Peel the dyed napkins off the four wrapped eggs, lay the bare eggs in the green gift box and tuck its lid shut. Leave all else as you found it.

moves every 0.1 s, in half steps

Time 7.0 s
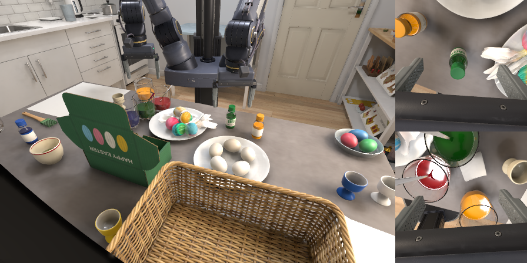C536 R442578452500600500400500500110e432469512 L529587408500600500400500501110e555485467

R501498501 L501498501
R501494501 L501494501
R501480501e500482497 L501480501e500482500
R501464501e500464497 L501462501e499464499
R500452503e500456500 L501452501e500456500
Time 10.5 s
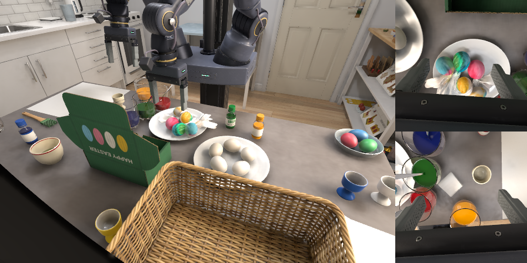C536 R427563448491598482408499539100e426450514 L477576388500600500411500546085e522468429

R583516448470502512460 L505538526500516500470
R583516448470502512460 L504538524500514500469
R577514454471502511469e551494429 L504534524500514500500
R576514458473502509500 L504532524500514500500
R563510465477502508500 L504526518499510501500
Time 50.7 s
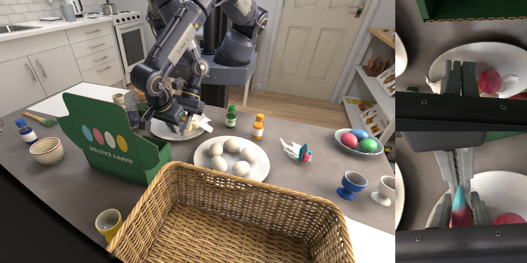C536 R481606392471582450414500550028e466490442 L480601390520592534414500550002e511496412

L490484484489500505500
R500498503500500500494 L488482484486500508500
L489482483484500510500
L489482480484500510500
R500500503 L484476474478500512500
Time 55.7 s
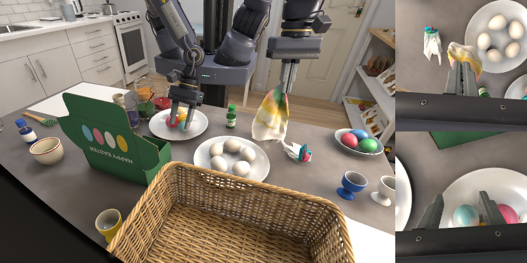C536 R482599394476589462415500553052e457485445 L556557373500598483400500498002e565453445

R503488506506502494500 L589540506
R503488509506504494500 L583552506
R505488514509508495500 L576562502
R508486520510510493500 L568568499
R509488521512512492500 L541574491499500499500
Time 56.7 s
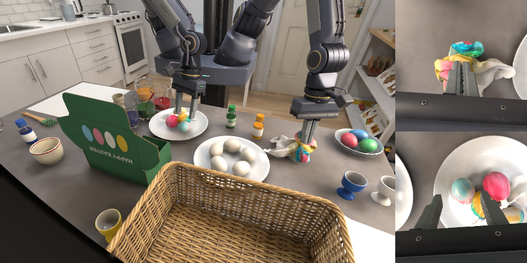C536 R487593403485597483426501567056e449482447 L579597366501599483400500495002e571472420

R505492514 L493542490
hold
L499496501
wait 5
R499500501
hold
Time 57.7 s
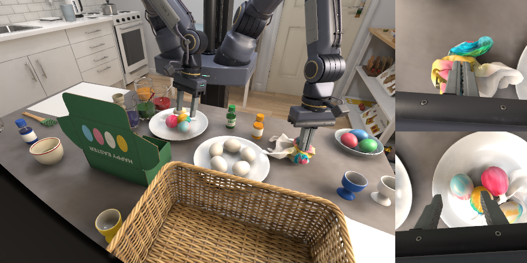C536 R488592404485598484427500568056e449482447 L578601365501598483400500495002e571476416

hold
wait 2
R496506501509470495500e465520492 L499498501500500500506
R493514501516440490497
R490524498516434490500
R494532500514444492500 L500498503
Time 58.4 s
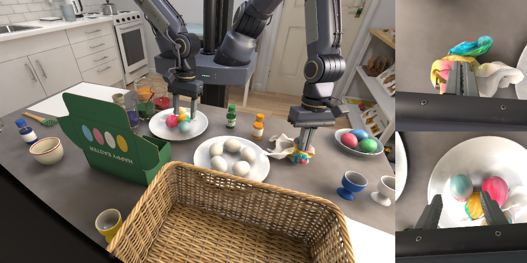C536 R486596403495599490408499540053e440488445 L578601365501598483400500495002e570476416

R497542500509468495500
R497548500501490499500
R497550500e503536483
R499540499500500500496 L499498501500500500540
R497522500 L497498503500500500540
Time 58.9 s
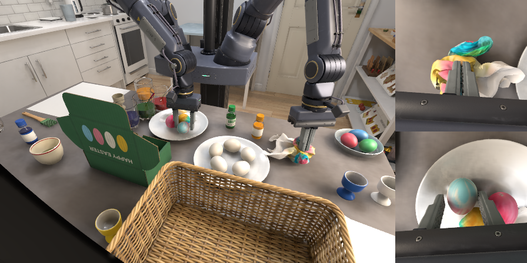C536 R486608403498600494403500526049e438498440 L579601365501598483400500495002e571476416

R499506501499500499496 L497498503500500500540
L500498503500500500540
R500498503500500500496 L500498503500500500538
hold
R500498503500500500496
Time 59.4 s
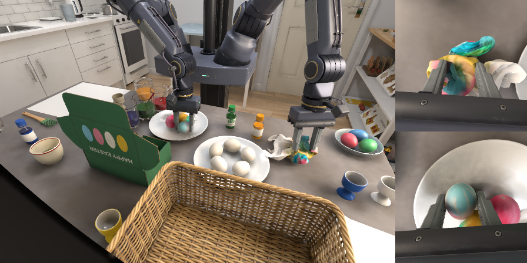C536 R486609403498600494403500526043e438499440 L578601365501599483400500495042e571476416

R499498501
R499498501499500501496
hold
hold
hold
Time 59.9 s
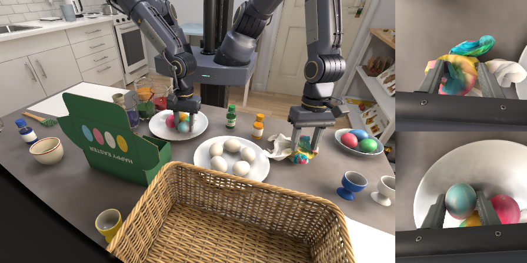C536 R486609403498600493403500526043e439499440 L578601365501599483400500495050e571476416

R497476497 L499462501
R495452491 L499428501
R486428486 L500414503
R474416478 L498418504
R447426476494504500500e458466532 L493420504
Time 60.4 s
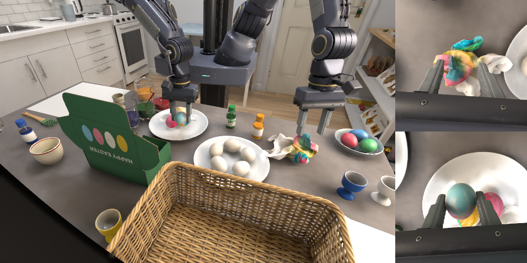C536 R484597400498600493403500526043e435491445 L579586365501598483400500495050e570466426

R420450480490510501500e450472534 L484424507
R403464479487510504500e450472537 L471432511501504499500
R401470481489510505500e455476537 L459448517501506499500
R397472479489510505500e457480536 L441470523503508500500
R399474472487510504500e460488533 L427488528506510500500
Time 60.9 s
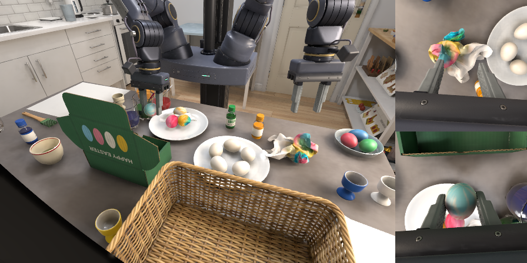C536 R458584393494598483406500535043e422484455 L569569369500599484400500499050e566458436

R413486456491506503500e469510513 L423500529506512500500
R424500437496504501500e478534491 L421502531504512499497
R437516428e488550473 L423502529504512499500
R444532427499500501500e495564463 L423502529506512500500
R458552433 L423502529506512500500
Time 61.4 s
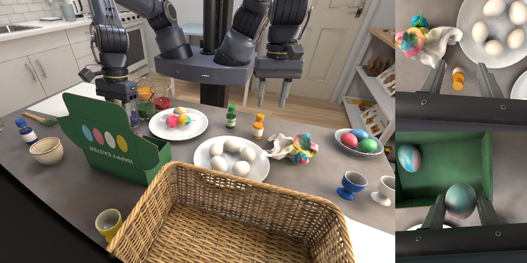C536 R438586376492598480407500538043e416493452 L548569376500599489401501511047e559456438

R465570440 L421502531506512500500
R473582448 L420502532506512500500
R480584459 L421502531506512500500
R489568474 L421502531503512500500
R495544489499500501510 L427502528503510500500
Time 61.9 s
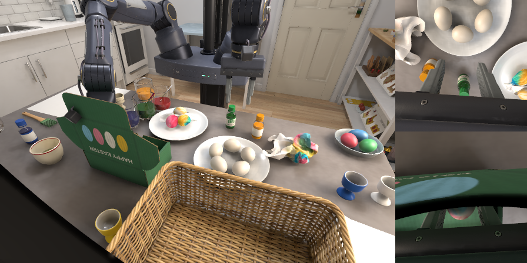C536 R431607363492598480407500538043e419514443 L526570384499600493402501522047e551456438

R500520497499500501508 L454500519503506500500
L486500508
hold
hold
hold
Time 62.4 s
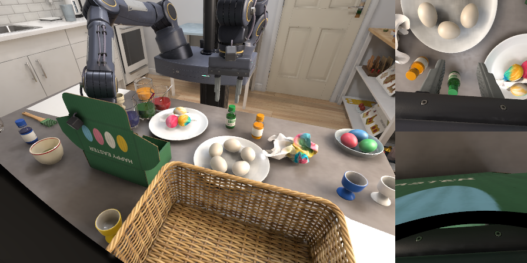C536 R431609362491597479407500538051e420516442 L521571386499600495403500524047e548456437

R500494503
R504468510
R508440520e487454518
R516418534e482434528
R523410547e484424535 L500498503
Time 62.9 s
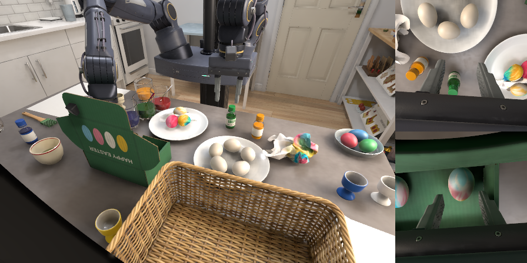C536 R432601365491597479407500538051e418506446 L521571386499600495403500524047e548456437

R527406552
R527410557 L494498503
R520426570496500501500 L467504515503500500500
R509438585491500503497 L438512531504500499500
R502446592491500503500 L424514539504500499500
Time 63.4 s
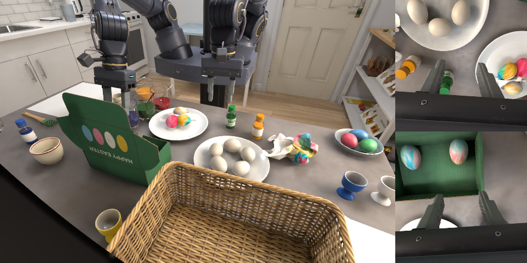C536 R438577383490596475407500538051e415482461 L514572389499600497403500524047e544457437

R502448595491500503500e490430579 L421514539
R505454595490500504500e494436580 L426516535503500500500
R508462598489500505500 L426520535503500500500
R512480602489500505500 L426524535503500500500
R515498602489498505500 L428528535
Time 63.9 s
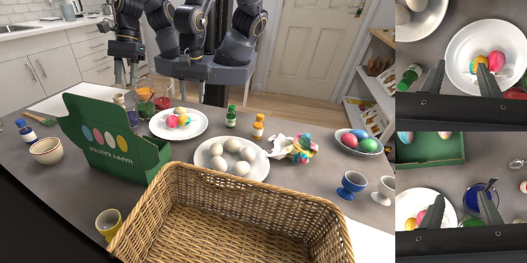C536 R439566407486593466407500538048e416464483 L495577398500600499403500524047e529460436

R516506601489498505500 L430530534
R516508601487498504500 L429532532
R516508601487500504500 L430532534
R516508598490500504500 L434532532
R511504558494500503500 L463518519
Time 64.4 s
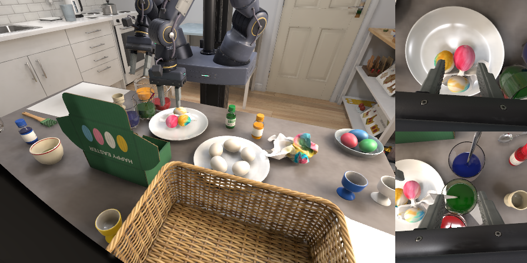C536 R443568437482587454407500536048e422455498 L473587408500600500403500525047e513467437

R505502520 L489506505
hold
L503498500
L503498503500500500500
hold
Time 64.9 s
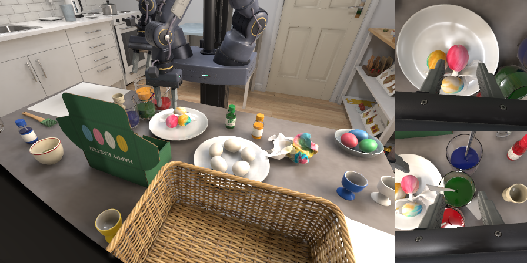C536 R444569440482587453407500536048e422455499 L471587408500600500403500525047e511468437

R503498500 L501498501
R506498500
hold
hold
hold
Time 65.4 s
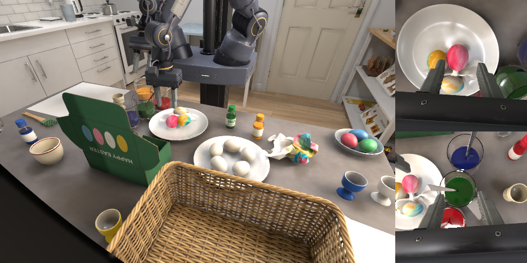C536 R444569439482587453407500536048e422455499 L471587408500600500403500525047e511468437

L503532497500520500500
L506566494500540500500
L507572496500536500500
L506558497500520500500
L503552500500508500500
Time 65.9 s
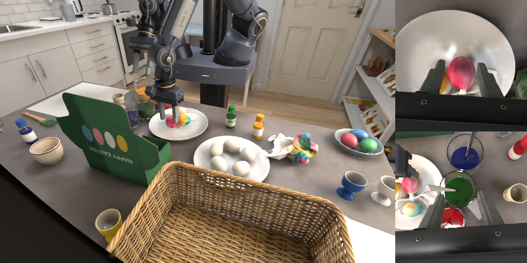C536 R444569439482587453407500536048e422455499 L472603407501600500412501547047e507477430

L501544501500502500496
L501524501
hold
hold
hold
